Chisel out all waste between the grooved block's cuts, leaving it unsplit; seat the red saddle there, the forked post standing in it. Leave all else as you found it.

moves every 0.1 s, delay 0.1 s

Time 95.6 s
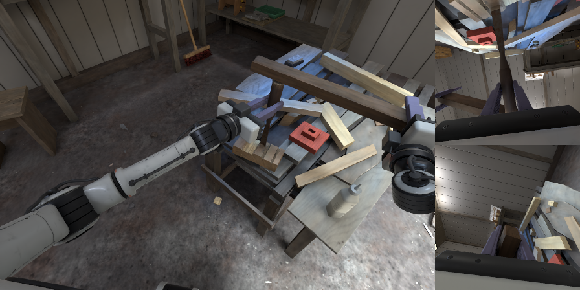C549 R619582355548500588506600497035e629541245 L544594378577508564436500577032e431591291 E510549

R543364474524500544500e514476434
R509472493506500511500e503496485
R464591521483500472500e491514550
R463658523472500449500e482533570
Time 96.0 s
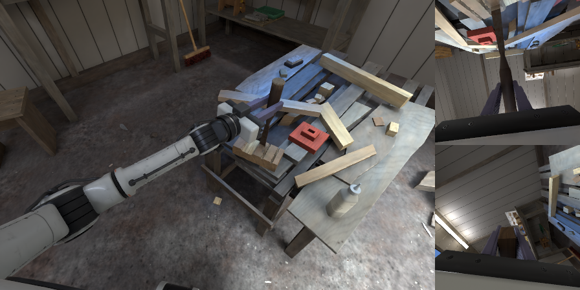C548 R631527348548498588455585527035e635531226 L545595378577508563436500577032e432591291 E510549

R482649507474499451500e479541556
R498531498495500489500e496508510
R496422499512499523500e510476478
R493445501507499514500
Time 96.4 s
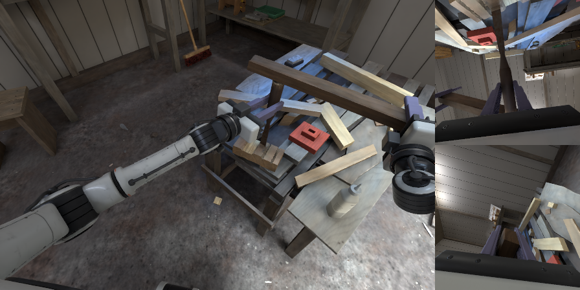C549 R619582355547501588509599494036e629541245 L544595378577509563436500577032e431590291 E510549

R492529503495499492500
R495549503493500488500
hold
R499503500
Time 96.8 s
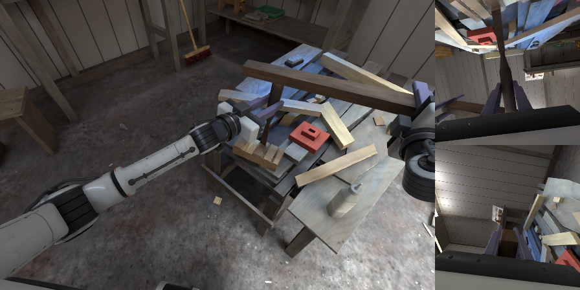C549 R617572356547500588501600500030e630540244 L544594378577508563436500577032e431590291 E510549

hold
hold
R514455492506501514500
R528409484515502528500e517474452 L500502500
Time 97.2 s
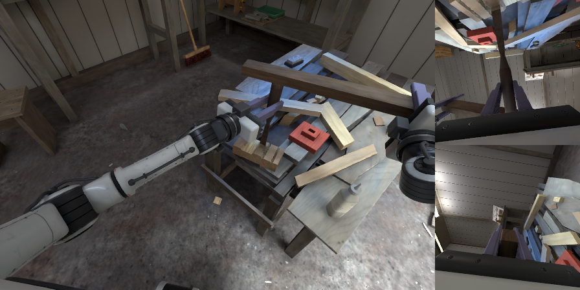C549 R617572356547500588500600500030e630540245 L544594378577508563436500577032e431590291 E510549

R533386479520502537500e513473445
R529397481519501536500e507481457
R520431487514501526500
R505478497506501511500
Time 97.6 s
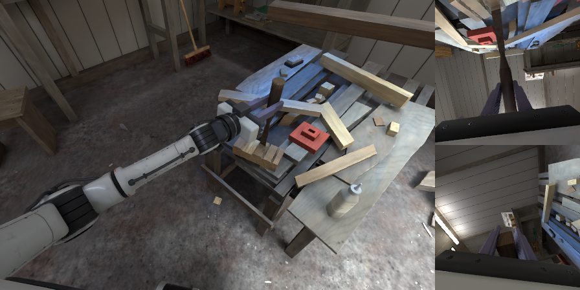C549 R629532348549500587459589523040e635531225 L545594378577508563436500577032e431590291 E510549

R478556515491501484500
R457623527478501461500e486519565
R466660519472500451500e479535571
R489644503476499456500e478542551
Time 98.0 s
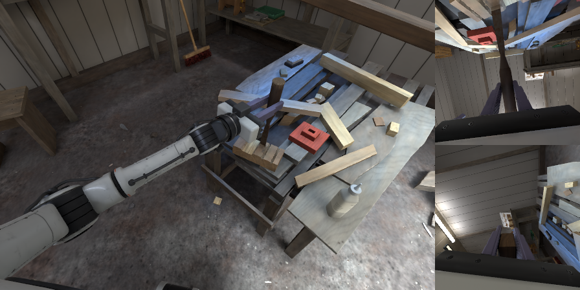C549 R622551353550501587478597512033e633534236 L545594378577508563436500577032e431591291 E510549

R499528498496499492500e497510506
R500404499515499529500e515471468
R521340488526499548500e522457436 Le500500500
R544351474526499549500e517471427
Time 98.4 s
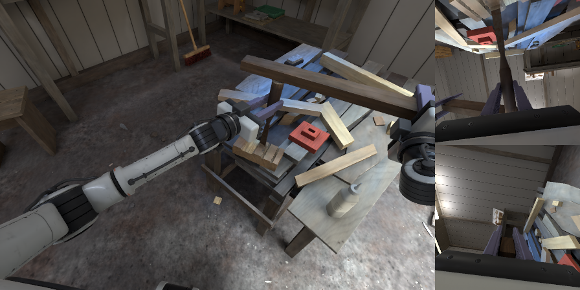C549 R620564354550499587493600505031e631537242 L544594378577508563436500577032e431590291 E510549

R534410477517499531500e507487453
R511470492e502497484
R502499501501500501500
hold
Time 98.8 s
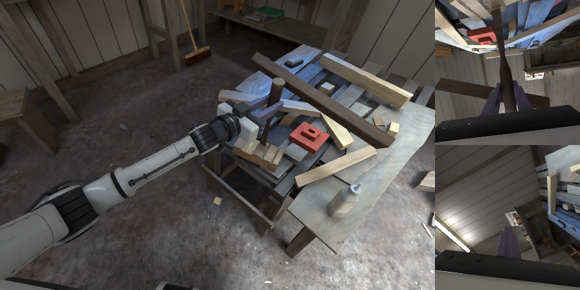C548 R631523346549500587449582528000e635529222 L545594378577508563436500577032e432591291 E510549

hold
R500500500500500500500 L500500500500500500500
hold
hold
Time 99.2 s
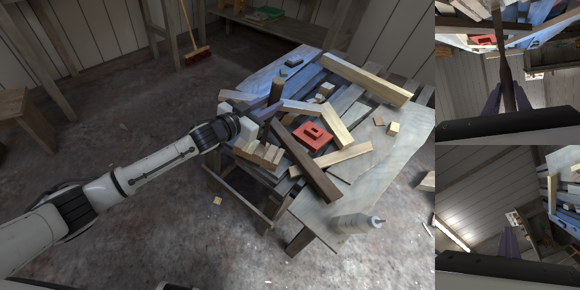C549 R632523347549500587449581528000e635529222 L545594378577508563436500577032e431590291 E510549

hold
hold
hold
hold
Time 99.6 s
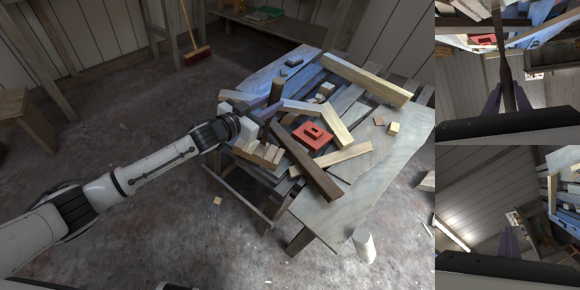C549 R632523346549500587449581528000e635529222 L545594378577508563436500577032e431590291 E510549

hold
hold
hold
hold
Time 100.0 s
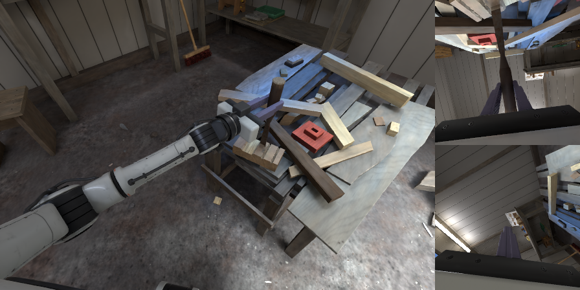C549 R632523346549500587449581528000e635529222 L544594378577508563436500577032e431590291 E510549

hold
hold
hold
hold
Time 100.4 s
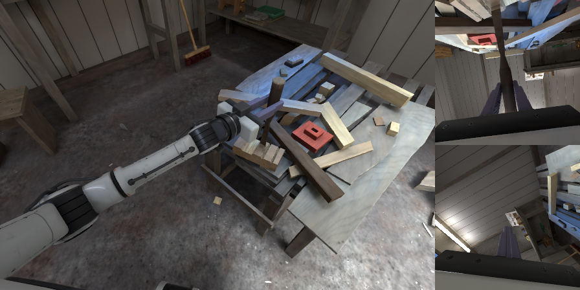C549 R632523346549500587449581528000e635529222 L544594378577508563436500577032e431590291 E510549

hold
hold
hold
hold
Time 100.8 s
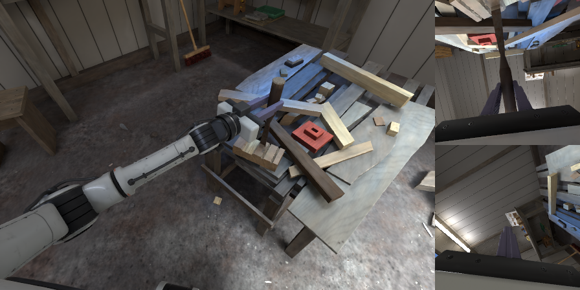C549 R632523346549500587449581528000e635529222 L544594378577508563436500577032e431590291 E510549

hold
R498503500499500500540
R490519496497502499540
R482537492495504498540
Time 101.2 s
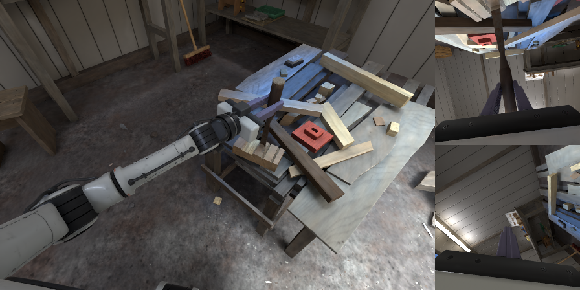C549 R632523346549500587449581528000e635529222 L544594378577508563436500577032e431590291 E510549

R477545490495505498540
R477546490495505498537
R477545490494505498500
R477545490494505498500e492505530
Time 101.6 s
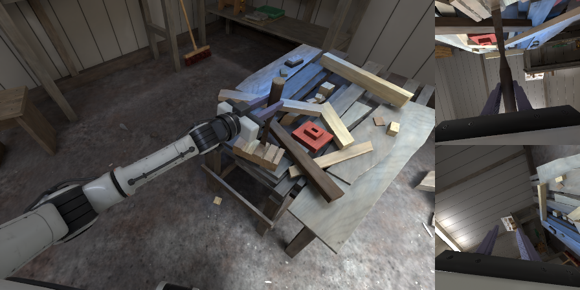C549 R624538343554505584453584525050e634532229 L544594378577508563436500577032e431590291 E510549

R477545490494505498500
R477545490494505498500
R477546490494506498500
R477545490494506498500e483518537
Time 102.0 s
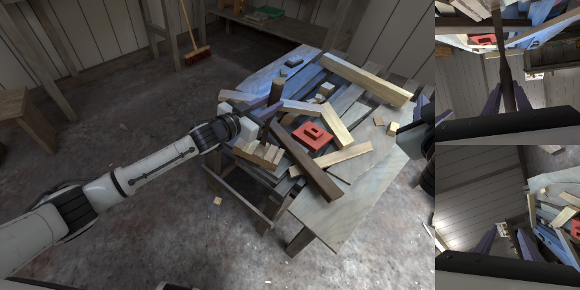C549 R612561338561510579458588521058e631536243 L544594378577508563436500577032e431590291 E510549

R477545490493505498500e480519535
R478543491494505498500e478522532
R484533493495504499500e481517524
R489521496496503499500e487512515
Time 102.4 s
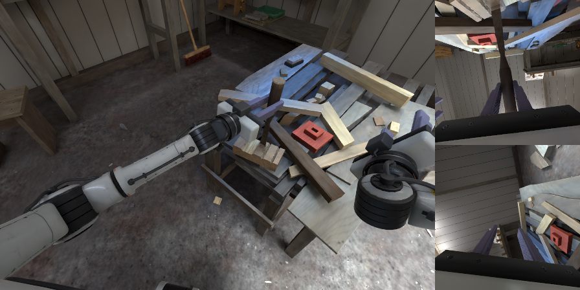C549 R602580334567515573462591516058e622545258 L544594378577508563436500577032e431590291 E510549

R492515497497502499500
R493516498497502499500
R490516499497502500500e492529499
R489517499497502500500e492554484
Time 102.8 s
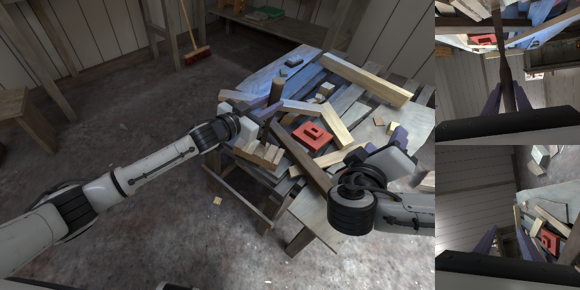C549 R598588332570517569465593513058e617550263 L544594378577508563436500577032e431590291 E510549

R488525497496504498500e482570477
R485534496494506497500e468570480
R480540497491508496500e457563485
R477544498490508495500e450553491
